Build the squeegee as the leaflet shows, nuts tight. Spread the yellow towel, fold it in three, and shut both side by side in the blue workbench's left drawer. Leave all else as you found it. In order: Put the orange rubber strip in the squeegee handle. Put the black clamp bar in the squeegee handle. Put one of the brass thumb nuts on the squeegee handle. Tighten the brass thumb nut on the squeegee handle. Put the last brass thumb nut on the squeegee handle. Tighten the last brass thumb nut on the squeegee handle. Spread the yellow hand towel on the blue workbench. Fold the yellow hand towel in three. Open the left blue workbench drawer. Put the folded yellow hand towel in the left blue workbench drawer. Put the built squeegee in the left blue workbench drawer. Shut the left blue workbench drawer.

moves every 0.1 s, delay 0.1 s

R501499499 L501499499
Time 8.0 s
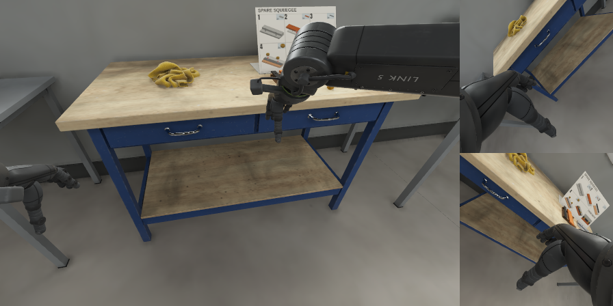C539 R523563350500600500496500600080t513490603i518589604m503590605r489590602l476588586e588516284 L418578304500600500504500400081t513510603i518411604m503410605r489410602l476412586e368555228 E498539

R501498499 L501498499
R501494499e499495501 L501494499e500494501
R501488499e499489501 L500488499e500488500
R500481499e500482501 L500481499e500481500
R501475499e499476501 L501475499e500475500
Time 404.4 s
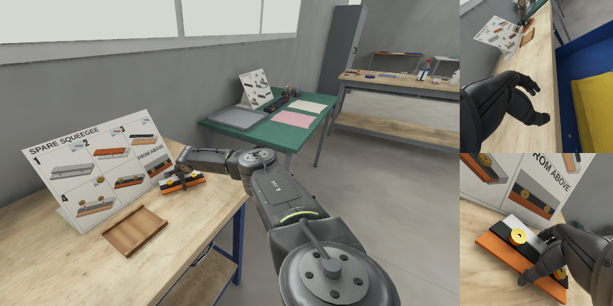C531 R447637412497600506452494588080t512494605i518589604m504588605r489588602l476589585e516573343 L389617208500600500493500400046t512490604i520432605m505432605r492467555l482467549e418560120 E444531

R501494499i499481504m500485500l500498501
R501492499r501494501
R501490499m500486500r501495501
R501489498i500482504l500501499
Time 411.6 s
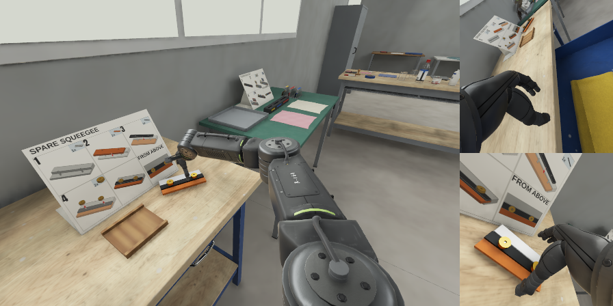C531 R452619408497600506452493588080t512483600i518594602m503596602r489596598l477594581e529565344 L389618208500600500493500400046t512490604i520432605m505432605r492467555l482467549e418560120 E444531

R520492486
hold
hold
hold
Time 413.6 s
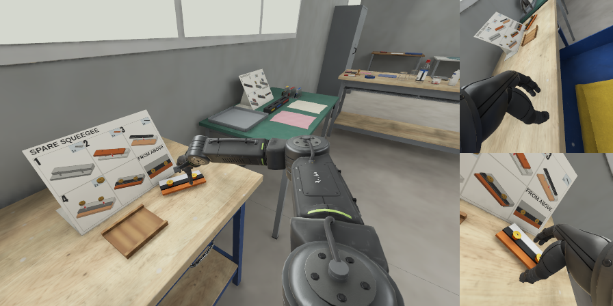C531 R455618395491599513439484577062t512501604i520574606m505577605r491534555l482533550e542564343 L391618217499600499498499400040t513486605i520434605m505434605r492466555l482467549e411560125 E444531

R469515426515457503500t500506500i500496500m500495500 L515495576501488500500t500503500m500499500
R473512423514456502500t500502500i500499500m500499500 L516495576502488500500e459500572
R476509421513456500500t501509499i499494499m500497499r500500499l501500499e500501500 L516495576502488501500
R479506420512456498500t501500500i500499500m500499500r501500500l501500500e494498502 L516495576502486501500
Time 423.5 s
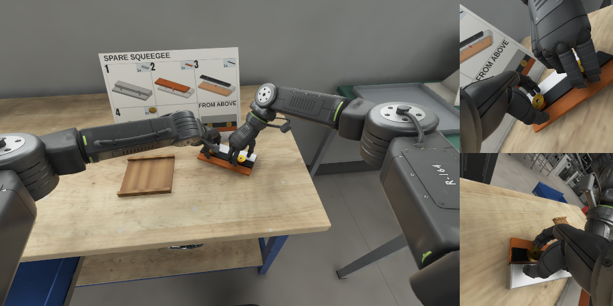C549 R506624348498600498419498442042t513512604i520567605m505566605r492534556l482533550e568560308 L482624357501600503463503407042t512488605i520433605m505433605r492466556l482468550e412564292 E495549

Rm500496500 Lt500495500i500505500m500505500
Rt500504500i500496500m500496500 Lt500495500i500505500m500505500
Rt500504500i500496500m500496500 Lt500496500i500505500m500505500
Ri500496500m500496500 Lt500496500i500505500m500505500
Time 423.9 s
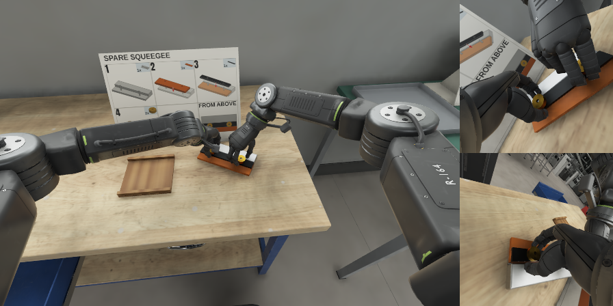C549 R506624348498600498419497442031t513517604i520561605m505561605r492534556l482533550e568560308 L482624357501600502463503407029t513482605i520440605m505440605r492466556l482468550e412564292 E495549

Rt500503500i500496500m500496500 Lt500495500i500505500m500505500
Rt500503500i500501500m500496500 Lt500495500i500505500m500505500
Rt500503500i500501500m500501500 Lt500500499i500501500m500503500
Rt500503500 Lt501488496i499506498m500505497r500500499l500499499
Rt499503500m500501500 Lt502476491i498511496m499511495r500500497l501500498
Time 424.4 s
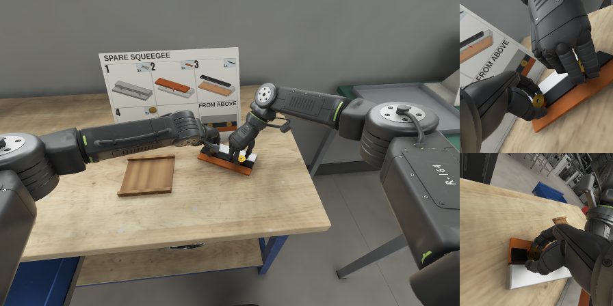C549 R506624348498600498419497442025t513521604i520559605m505558605r492534556l482533550e568560308 L483624357501600503463503407022t513479605i520444606m505445606r492466556l482468550e412564292 E495549

Rt499504500 Lt504467486i498516494m499515492
Lt504469487m499514494l501500498
Rt501504499i500497499m500497499r500500499 Lr500500498l501500498
Rt502514495i499492498m500493497r500500498l501500498 Lt505470487m500514494r500500498
Rt502517494i499491498m500491497r500500497 Lr500500498l500500498
Rt502519493i499490498m500491497 Lr500500498l500500498
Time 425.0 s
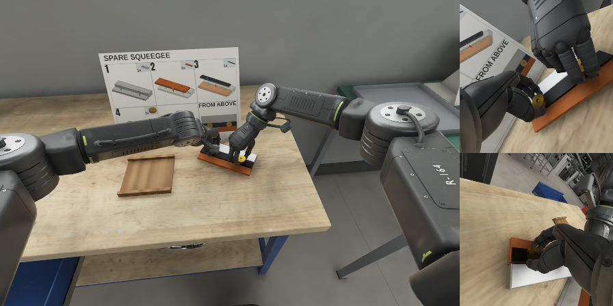C549 R506624348498600498419498442020t513525604i520559605m505558604r492534555l482533549e568560308 L482624357501600502463503407018t512477604i520445605m504446605r492466552l483467547e412564292 E495549

Rt502520493i499490498m500491497r500500498l500500498
Rt502521492i499489497m500490497r500500498 Lr500500498l500500498
Rt503522492i499488497r500500498l500500498
Rt503523491m499490497r500500498l501501498
Rt503524491m499489496r500500498 Lt506470487r500499498l500499499
Rt503525490r500500498l500501498
Ri498487497r500500498
Rt503526489i498487496r500501498l500500498
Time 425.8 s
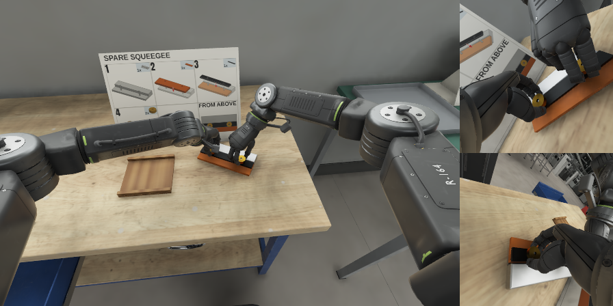C549 R506624348498600498419497442019t513526604i520558605m504556605r492534550l482534545e568560308 L482624357501600502463503407018t512477604i521445605m505446605r492466548l482466544e412564292 E495549

R500497498i498486496m500489496l500501499 L500497499
R500495498t504527488m500489495r500501499l500501499 L500495499i497516495r499499499l500499499
R500493499m500488495 L501493499
R500491499t504530486i498485495m500487495r500501499 L500490498
R500489498 L500488498
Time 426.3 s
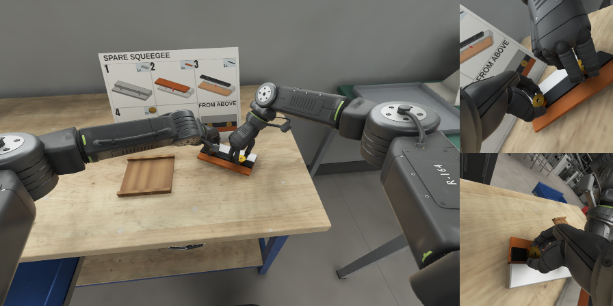C549 R506623348498600498419497442018t513526604i520558605m504556605r492535548l482535543e568560308 L482623357501600502463503407018t512477604i520445605m505446605r492465547l482466543e412564292 E495549

R500487498m500488495 L500487498
R500485498r499501499 L500485499
R500487498 L500487499
hold
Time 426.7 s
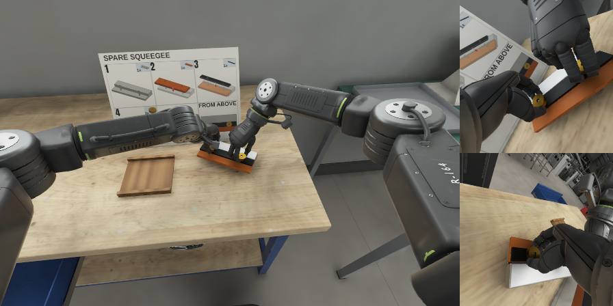C549 R506620348498600498419497442018t513526604i520557605m504556605r492535547l482535543e569558308 L482620357501600502463503407018t512477604i520445606m505446605r491465547l482465543e411562292 E495549

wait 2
Li497517493r500499500
hold
R500497497 L500497498
R499496494500502500500 L500496496501502500500
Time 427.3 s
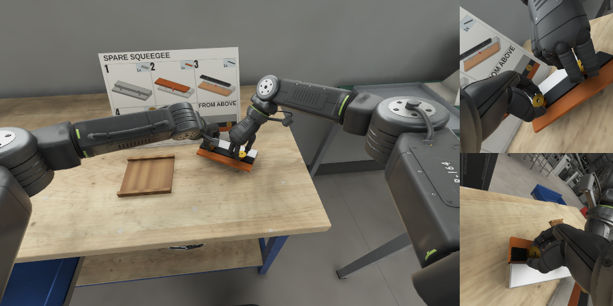C549 R506618348498600498419497442018t513526604i520557605m504556605r491536547l482535543e569558308 L483618357501600502462503407019t512477604i519445605m505446605r491464547l482465543e411561292 E495549

R499494489500505500500e509494498 L500494493501505500500
R498493484500508500500e514492497 L501493491501508500500
R498492481501511500500 L502492489500511500500
R497492479501513500500 L502491489500513500500
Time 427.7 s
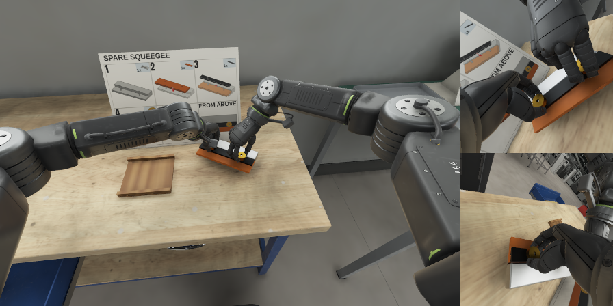C549 R506617345498600498416497445018t513526604i520557605m504556605r491536547l482535543e572556307 L483617355501600503458503409019t512477604i519445605m505446605r491464547l482465543e410561291 E495549

R496491477500515500500 L502491489500515500500
R495491477500516500500 L503492489500516500500
R494492476500518500500 L504492489500518500500
R493493476500520500500e518486492 L504493489500520500500e497497499
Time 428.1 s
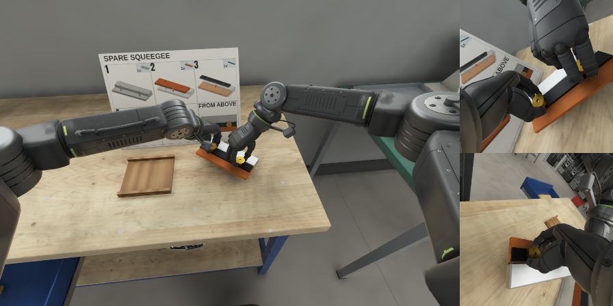C549 R505615339498600499409498459018t513526604i520557605m504556605r491536547l482535543e580553304 L483615352501600502444503417019t512477604i518445605m505446605r491464547l482465543e407559290 E495549

R492493475500522500500e515483492 L505493490500521499500e499496500
R490493476500523501500e512480493 L505493490500523499500e499495500
R489493476500524501500e506476495 L505493491500524499500
R488494478500524501500 L505494491500524500500
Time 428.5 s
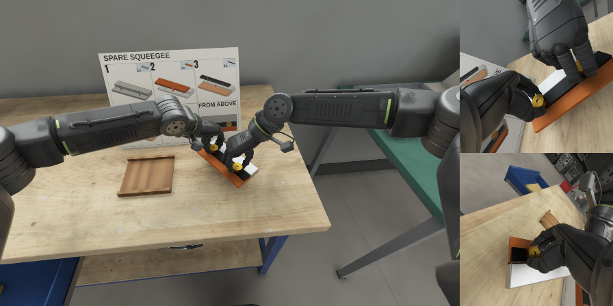C549 R502613331498600500402498482018t513526604i520557605m504555604r491536547l482535543e586547301 L485614349502600502426503433019t512477604i518445605m505446605r491464547l482465543e406558290 E495549

R487494480500525500500 L505495491500524500500
R486495482500524500500e488467501 L505495491500524500500
R486495483500523500500e486472502 L505496491500523499500
R487496485499521501500e488488503 L505496492500522499500
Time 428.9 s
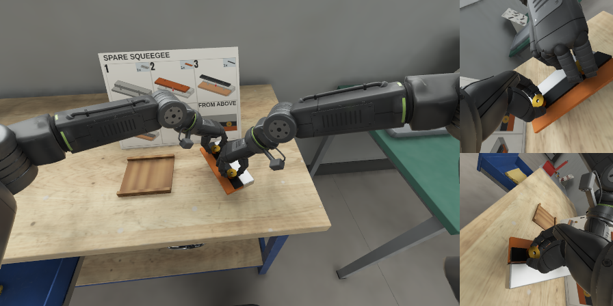C549 R499612325498600501401498510018t513525604i520557605m504555604r491536547l482535543e585537301 L486612347502600501411502455019t511477604i518445605m505446605r491464547l482465543e407558290 E495549

R489497487499519501500e494502503 L505498493500519500500
R492498492500513501500 L504498495500513500500
hold
R498498498i497484495m501490496
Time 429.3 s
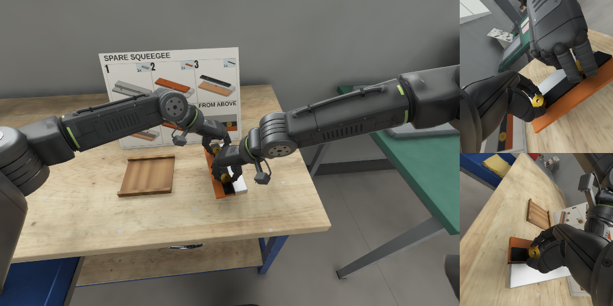C549 R495612321498600501404498529018t513526604i520557605m504555604r491536547l482535543e584535301 L488612346503600500403503475019t512477604i518445605m505446605r491464547l482465543e410561292 E495549

hold
hold
hold
hold
B499501500
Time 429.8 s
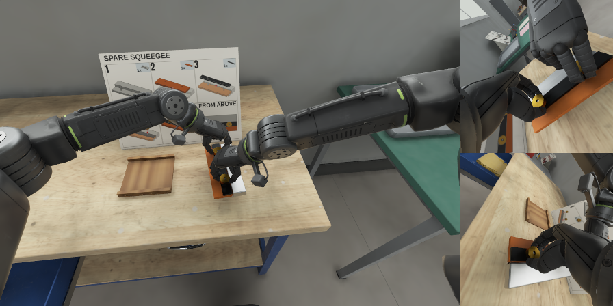C549 R494612321498600501406497533018t513525604i519557605m506555605r491536547l482535543e584535301 L488612345503600500402503478019t511477604i518445605m505446605r491464547l482465543e410561292 E495549

B499503500
B498504500
B498505500
B497507500
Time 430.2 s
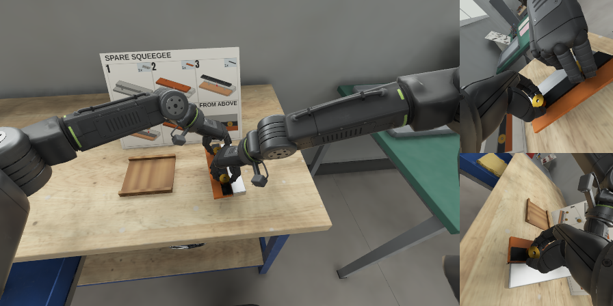C549 R494612321498600501406497533018t513525604i519557605m506555605r491536547l482535543e584535301 L488612345503600500402503478019t511477604i518445605m505446605r491464547l482465543e410561292 E495549

B497508500
B496508500
B496509500
B496509500
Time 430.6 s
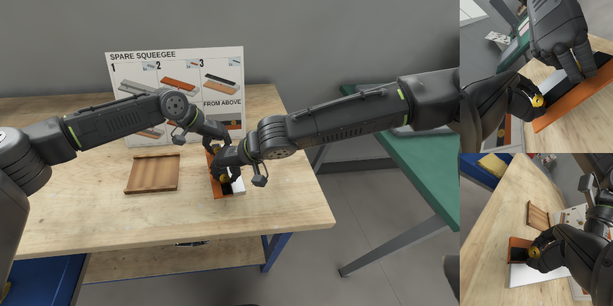C549 R494612321498600501406497533018t513525604i519557605m506555605r491536547l482535543e584535301 L488612345503600500402503478019t511477604i518445605m505446605r491464547l482465543e410561292 E495549

B496509500
B496509500
L500498498 B496510500
B496509500
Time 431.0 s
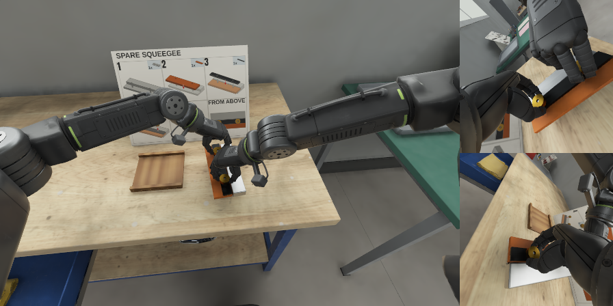C549 R494612321498600501406497533018t513525604i519557605m506555605r491536547l482535543e584535301 L488612345503600500402503478019t511477604i518445605m505446605r491464547l482465543e410561292 E495549

B496508500
Rt502530486 B496507500
B497507500
B498505500
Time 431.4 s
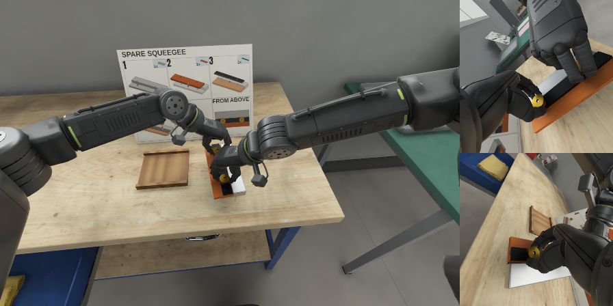C549 R494612321498600501406497533018t513525604i519557605m506555605r491536547l482535543e584535302 L488612345503600500402503478019t511477604i518445605m505446605r491464547l482465543e410561292 E495549

B498504500
hold
hold
B500501501
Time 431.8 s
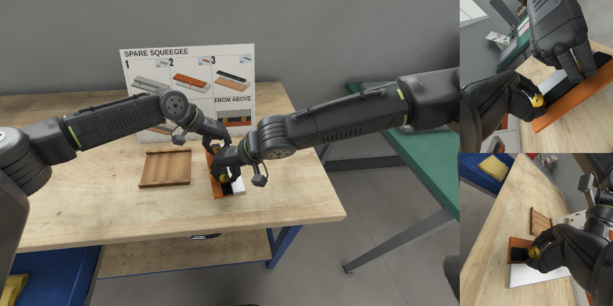C549 R495612321498600501406497533018t513525604i519557605m506555605r491536547l482535543e584535301 L488612345503600500402503478019t511477604i518445605m505446605r491464547l482465543e410561292 E495549

B499502500
B499503500
B498504500
B497506500
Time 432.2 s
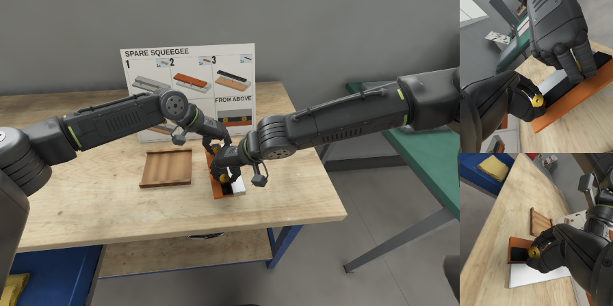C549 R494612321497600501406497533018t513525604i519557605m506555605r491536547l482535543e584535301 L488612345503600500402503478019t511477604i518445605m505446605r491464547l482465543e410561292 E495549

B497507500
B497508500
B496509500
B496509500
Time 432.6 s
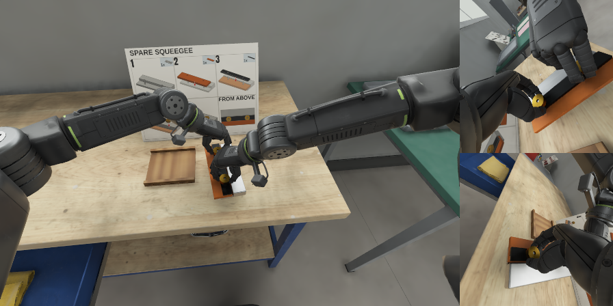C549 R494612321498600501406497533018t513525604i519557605m506555605r491536547l482535543e584535301 L488612345503600500402503478019t511477604i518445605m505446605r491464547l482465543e410561292 E495549

B496509500
B496509500
B495509500
B496509500
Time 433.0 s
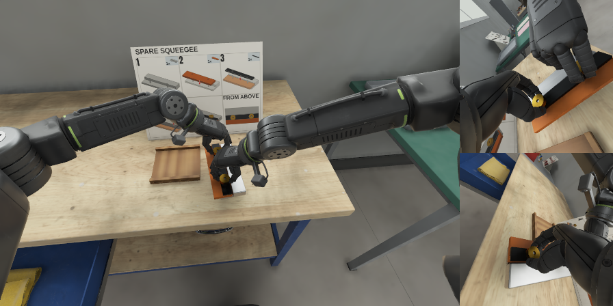C549 R494612321498600501406497533018t513525604i519557605m506555605r491536547l482535543e584535301 L488612345503600500402503478019t511477604i518445605m505446605r491464547l482465543e410561292 E495549

B496509500
B496508500
B497507501
B498506501
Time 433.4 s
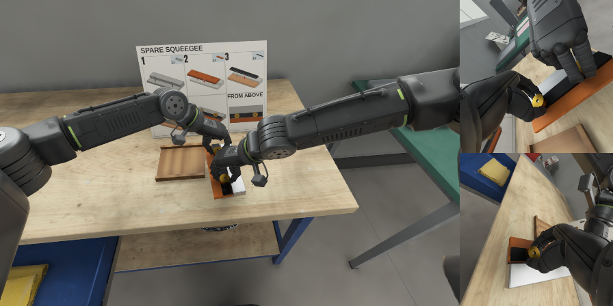C549 R495612321498600501406497533018t513525604i519557605m506555605r491536547l482535543e584535301 L488612345503600500402503478019t511477604i518445605m505446605r491464547l482465543e410561292 E495549

B498505500
B498504500
hold
hold
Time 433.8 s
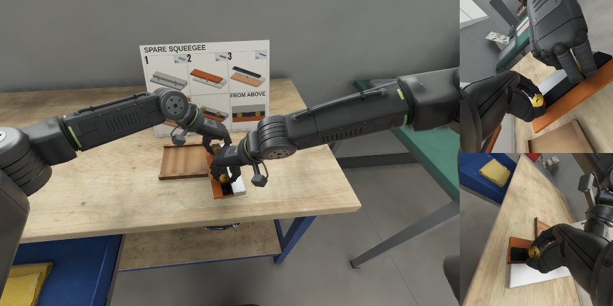C549 R494612321498600501406497533018t513525604i519557605m506555605r491536547l482535543e584535301 L488612345503600500402503478019t511477604i518445605m505446605r491464547l482465543e410561291 E495549

B500501500
B499502500
B498503499
B498505500
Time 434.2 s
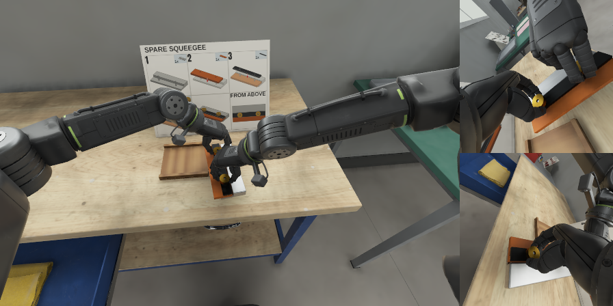C549 R494612321497600501406497533018t513525604i519557605m506555605r491536547l482535543e584535301 L488612345503600500402503478019t511477604i518445605m505446605r491464547l482465543e410561291 E495549

B497507500
B497507500
B496508500
B496509500
